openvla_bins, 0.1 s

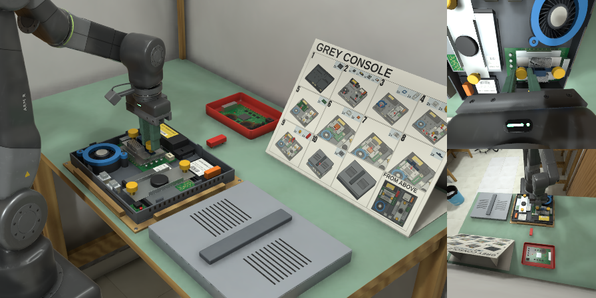R -171 -16 1339, 0 85 52, -70 -38 61, 23. Base. Camera 734, 0 -86 -52

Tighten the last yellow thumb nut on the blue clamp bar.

128 128 128 128 148 140 0 128 128 128
